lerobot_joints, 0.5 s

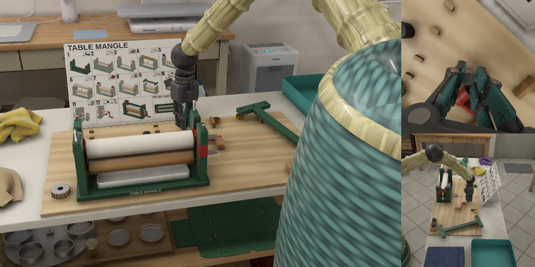R joints 128 37 2 87 -37 -42 23, 762 -560 58, 0 0 -100, -41 -91 0, 19. Torso joints 658. Base. Camera 65 462 706, 46 -74 -49, -84 -54 2
{"j1.pos": 127.6, "j2.pos": 37.1, "j3.pos": 2.1, "j4.pos": 86.6, "j5.pos": -36.5, "j6.pos": -41.7, "j7.pos": 23.4, "grip.pos": 17, "t1.pos": 658.4, "forward.pos": 0.0, "left.pos": 0.0, "turn_left.pos": 0.0}

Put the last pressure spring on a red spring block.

{"j1.pos": 139.1, "j2.pos": 34.5, "j3.pos": -2.0, "j4.pos": 95.6, "j5.pos": -36.0, "j6.pos": -43.6, "j7.pos": 31.7, "grip.pos": 15, "t1.pos": 658.4, "forward.pos": 0.1, "left.pos": 0.0, "turn_left.pos": 0.0}
